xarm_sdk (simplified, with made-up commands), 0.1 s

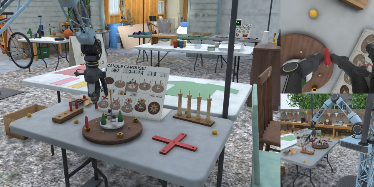R 718 159 129, 4 4 -100, 80 60 6, 9, tips 0 -18 175, 30 95 176, 0 14 177, -30 95 176. Base. Camera -29 -978 578, 65 69 -30, 72 -69 -1
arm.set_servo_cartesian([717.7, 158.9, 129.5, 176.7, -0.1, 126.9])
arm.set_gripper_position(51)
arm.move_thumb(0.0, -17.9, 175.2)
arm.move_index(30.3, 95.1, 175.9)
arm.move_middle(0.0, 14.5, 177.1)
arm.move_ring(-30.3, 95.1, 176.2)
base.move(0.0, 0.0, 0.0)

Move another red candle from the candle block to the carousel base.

arm.set_servo_cartesian([739.5, 126.7, 120.2, 176.9, -0.1, 121.7])
arm.set_gripper_position(0)
arm.move_thumb(0.0, -6.5, 170.9)
arm.move_index(30.3, 95.3, 175.9)
arm.move_middle(0.0, -3.6, 169.8)
arm.move_ring(-30.3, 95.3, 176.3)
